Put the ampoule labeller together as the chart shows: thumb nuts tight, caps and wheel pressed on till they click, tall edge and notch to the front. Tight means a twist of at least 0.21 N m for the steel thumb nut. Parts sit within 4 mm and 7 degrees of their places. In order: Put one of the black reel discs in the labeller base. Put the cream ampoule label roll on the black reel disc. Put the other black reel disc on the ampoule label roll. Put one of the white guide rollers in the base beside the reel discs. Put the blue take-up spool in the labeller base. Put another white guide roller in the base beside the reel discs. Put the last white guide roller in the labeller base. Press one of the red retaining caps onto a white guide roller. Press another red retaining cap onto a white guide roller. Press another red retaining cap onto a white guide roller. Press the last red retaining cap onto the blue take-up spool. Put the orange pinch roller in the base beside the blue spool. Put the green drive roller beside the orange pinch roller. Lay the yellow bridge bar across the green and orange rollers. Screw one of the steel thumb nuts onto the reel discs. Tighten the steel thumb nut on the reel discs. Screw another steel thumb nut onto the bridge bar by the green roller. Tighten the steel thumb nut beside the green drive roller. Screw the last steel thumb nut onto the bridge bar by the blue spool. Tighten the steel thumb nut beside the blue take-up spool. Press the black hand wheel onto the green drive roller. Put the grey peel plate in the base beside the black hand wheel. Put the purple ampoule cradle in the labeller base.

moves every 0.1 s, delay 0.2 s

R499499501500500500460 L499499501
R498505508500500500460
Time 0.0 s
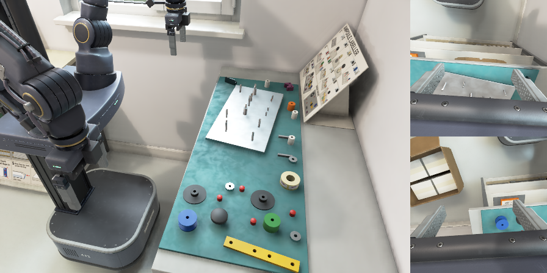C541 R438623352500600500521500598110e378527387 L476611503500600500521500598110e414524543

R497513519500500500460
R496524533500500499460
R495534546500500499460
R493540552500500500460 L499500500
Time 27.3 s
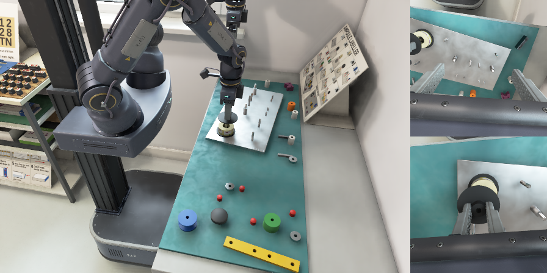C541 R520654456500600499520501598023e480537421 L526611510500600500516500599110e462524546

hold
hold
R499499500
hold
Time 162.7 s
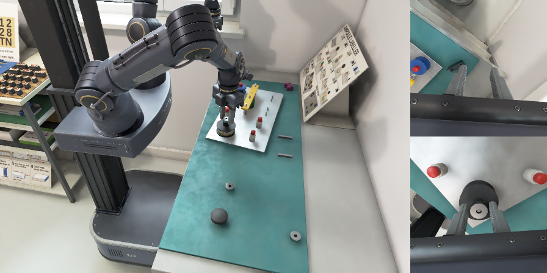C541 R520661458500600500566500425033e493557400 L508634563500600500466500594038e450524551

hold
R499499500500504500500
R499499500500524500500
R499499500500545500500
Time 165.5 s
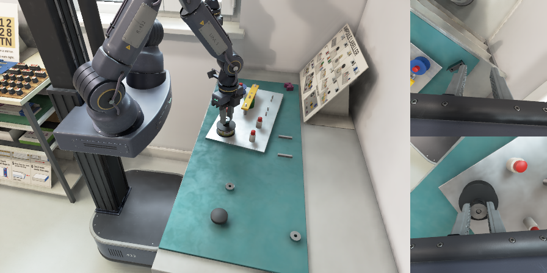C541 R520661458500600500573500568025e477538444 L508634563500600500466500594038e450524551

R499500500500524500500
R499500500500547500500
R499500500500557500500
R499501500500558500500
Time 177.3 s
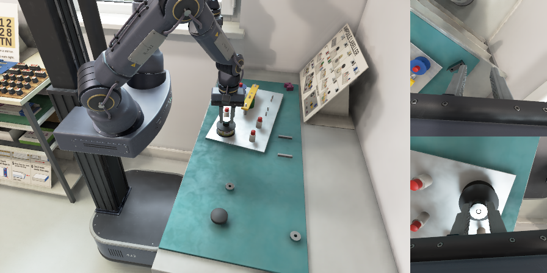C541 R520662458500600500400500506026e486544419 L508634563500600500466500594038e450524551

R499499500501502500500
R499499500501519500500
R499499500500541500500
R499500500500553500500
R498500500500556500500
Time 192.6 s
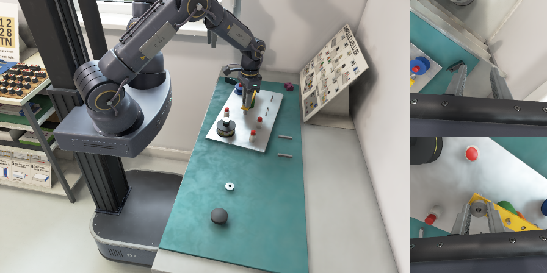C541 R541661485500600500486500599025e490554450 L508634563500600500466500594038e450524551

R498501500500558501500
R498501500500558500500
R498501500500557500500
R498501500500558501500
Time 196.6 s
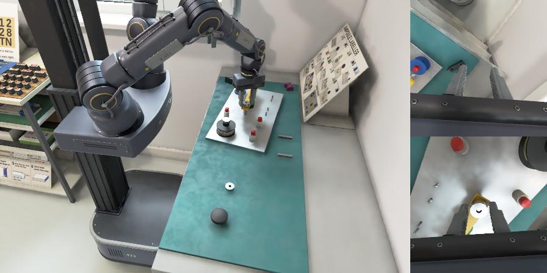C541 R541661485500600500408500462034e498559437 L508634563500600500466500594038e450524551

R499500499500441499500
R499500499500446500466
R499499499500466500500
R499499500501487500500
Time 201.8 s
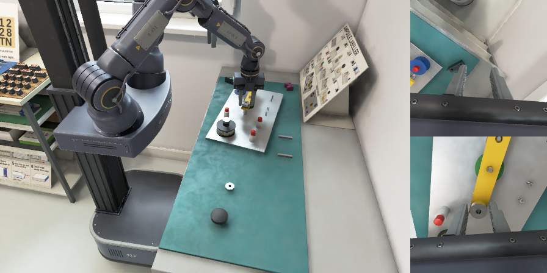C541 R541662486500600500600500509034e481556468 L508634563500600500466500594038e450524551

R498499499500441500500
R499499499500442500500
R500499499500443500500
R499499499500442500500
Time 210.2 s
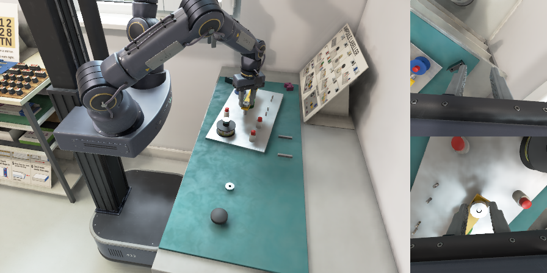C541 R541662485500600500408500462034e498559436 L508634563500600500466500594038e450524551

R499499500500442500500
R499499499500445500466
R499499499500466500500
R499500499501487500500
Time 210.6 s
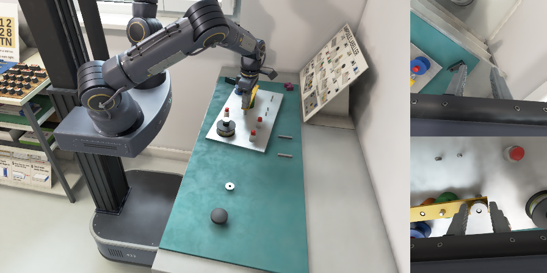C541 R541662485500600499468499405034e501563431 L508634563500600500466500594038e450524551

R499500500
R499499499500500500500
hold
hold
hold
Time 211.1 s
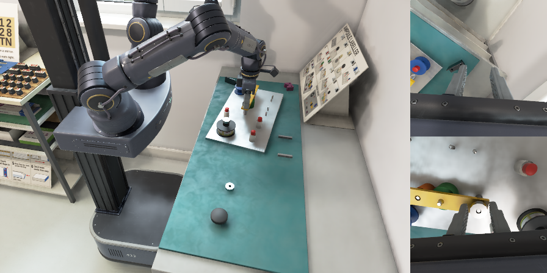C541 R541662485500600500489500401034e502565429 L508634563500600500466500594038e450524551

hold
hold
R499500499500504499500
R499500499500524500500
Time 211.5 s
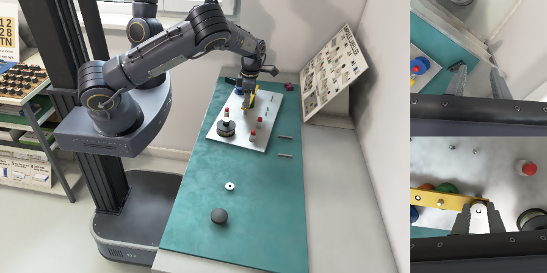C541 R541662485500600500489500401025e502565429 L508634563500600500466500594038e450524551

R498500499500545500500
R498500500500556500500
R498500500500559500500
R499500500500559501500
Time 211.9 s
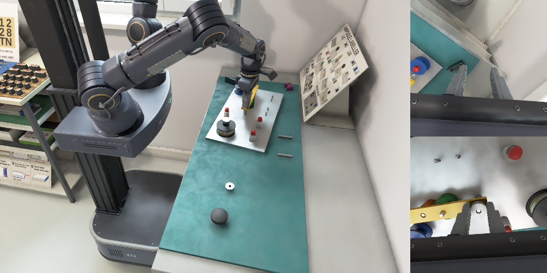C541 R541662485500600500447500415025e501563431 L508634563500600500466500594038e450524551

R499500500500558501500
R499500500500559500500
R499500500500559500500
R499500500500558500500
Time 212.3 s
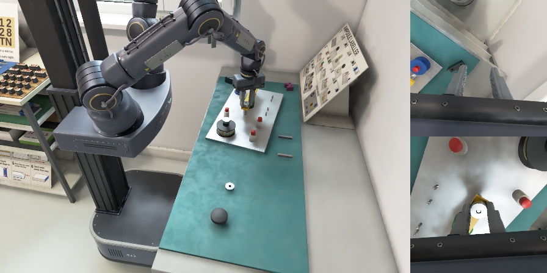C541 R541662485500600500401500485025e498559436 L508634563500600500466500594038e450524551

R499500500500559501500
R500500500500558501500
R500500500500558501500
R500500500500559500500
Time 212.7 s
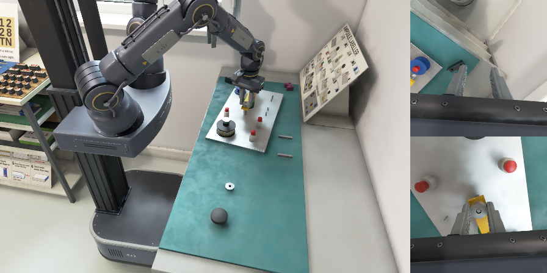C541 R540662485500600500424500565025e494556443 L508634563500600500466500594038e450524551

R500500500500559500500
R500500500500558500500
R500500500500558500500
R500500500500557500500
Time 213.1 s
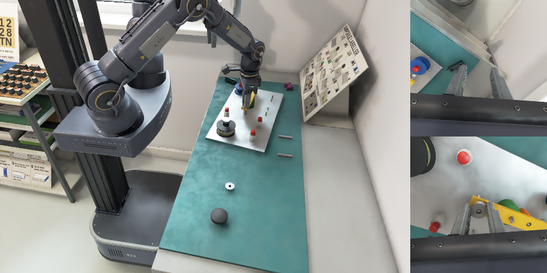C541 R540662485500600500501500600025e490554451 L508634563500600500466500594038e450524551

R500500499499558500500
R500501499499559500500
R500501499500558500500
R500501499500558500500
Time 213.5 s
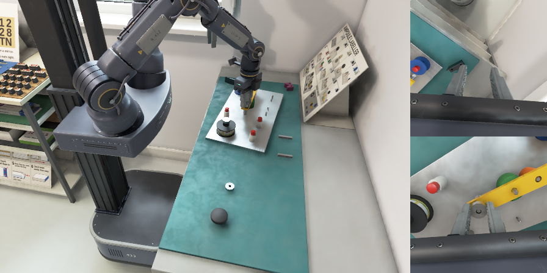C541 R540662486500600500576500565025e486554459 L508634563500600500466500594038e450524551

R500501499499557500500
R500501499499558500500e489509523
R499501498500558500500
R499501498500559500500
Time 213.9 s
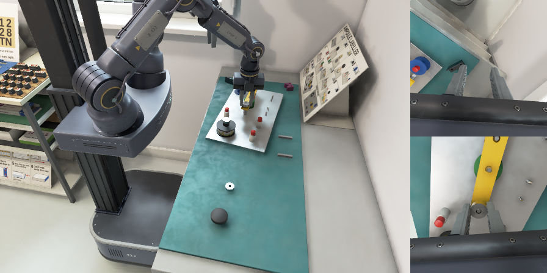C541 R541662486500600500599500485025e481555467 L508634563500600500466500594038e450524551

R499501499500555501515
R499501499500535501509
R499501499499512500500
hold
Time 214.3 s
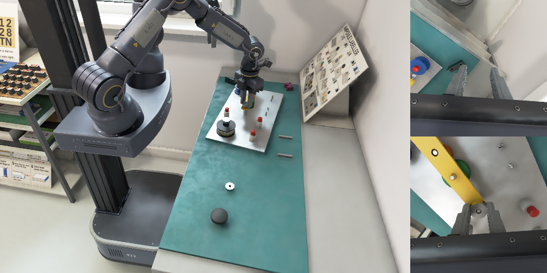C541 R541662486500600500557500418025e477559475 L508634563500600500466500594038e450524551

R498499499500496500500
R498499499500476500500
R499499499500454500500
R499499499500443500500
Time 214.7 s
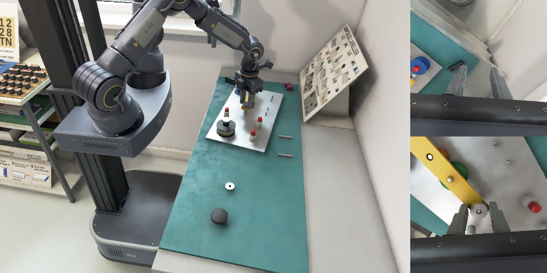C541 R541662486500600500558500419034e477559476 L508634563500600500466500594038e450524551

R499499499501442500500
R499499500501442500500
R499499499500442500500
R499499499500442500500
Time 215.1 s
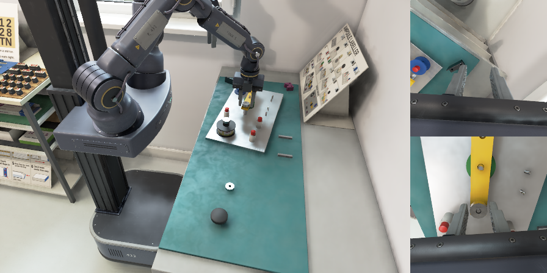C541 R541662485500600500599500488034e480556469 L508634563500600500466500594038e450524551

R499499499500442500500
R499499500501442499500
R498499500501442500500
R499499499500441500500
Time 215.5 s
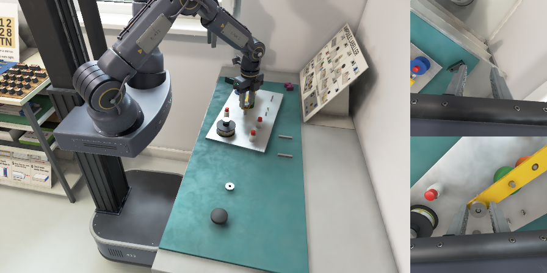C541 R541662485500600500574500567034e485554461 L508634563500600500466500594038e450524551

R499499499500442500500
R499499499500441499500
R499499499500442499500
R499499499500442500500
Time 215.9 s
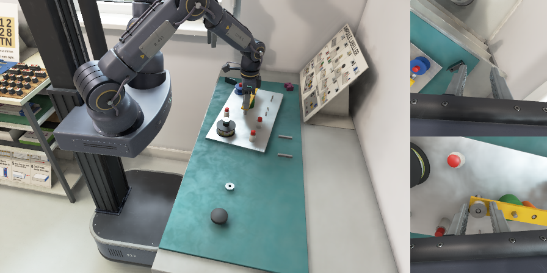C541 R541662485500600500497500600034e489554453 L508634563500600500466500594038e450524551

R499499499500443500500
R499500499500442500500
R499500499500442500500
R499499499501443500500
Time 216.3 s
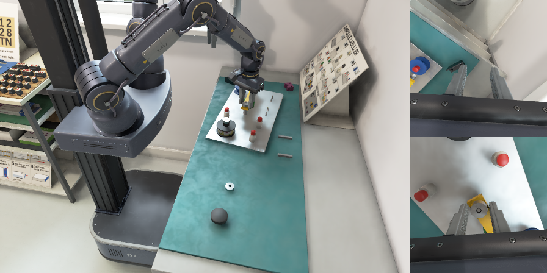C541 R541662485500600500422500563034e493555445 L508634563500600500466500594038e450524551

R499499499501441500500
R499499500500442500500
R500499500500446499500
R499499499500466499500
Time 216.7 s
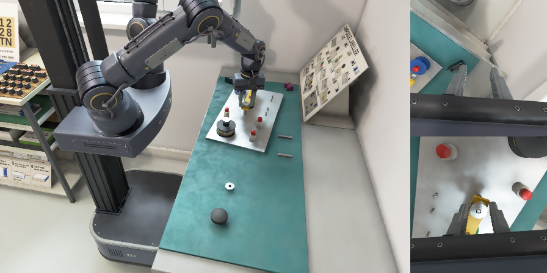C541 R541662485500600500402500481034e497559438 L508634563500600500466500594038e450524551

R499500499
hold
hold
R499499499500476500500
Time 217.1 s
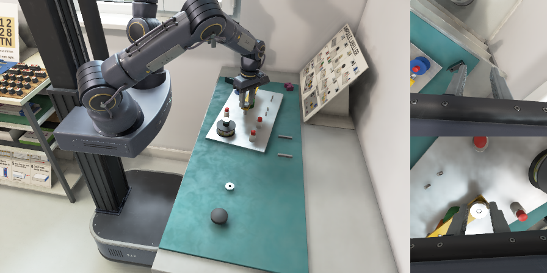C541 R541662485500600500417500444034e499561434 L508634563500600500466500594038e450524551

R498499499500452500500
R499500499500442500500
R499500500501445500466
R499499499501464500500
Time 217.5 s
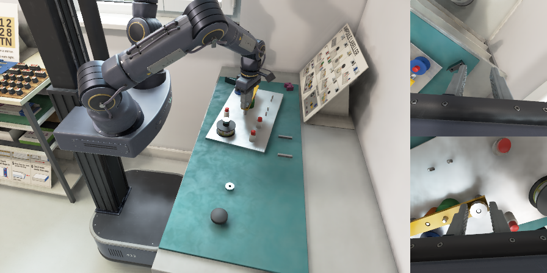C541 R541662485500600499449500414034e500562432 L508634563500600500466500594038e450524551

R499499499
hold
hold
hold
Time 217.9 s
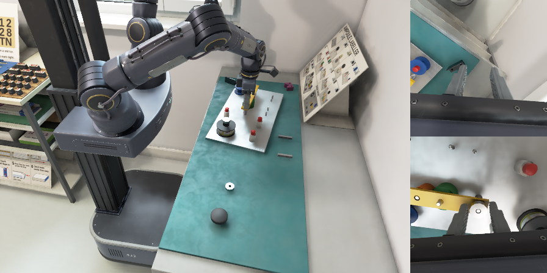C541 R541662485500600500489500401030e502565429 L508634563500600500466500594038e450524551

R499499499500504500500
R499499499500524500500
R499499499500546500500
R499499499500557500500
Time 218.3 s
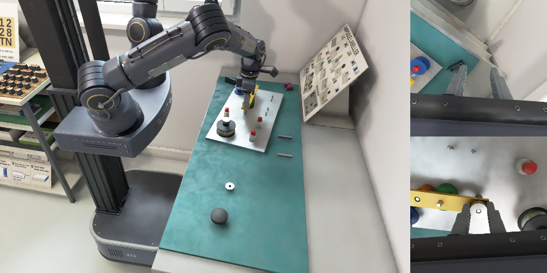C541 R541662485500600500483500401025e502565429 L508634563500600500466500594038e450524551

R499499500499559500500
R499500500499559500500
R499500500500560500500
R499500500500560500500
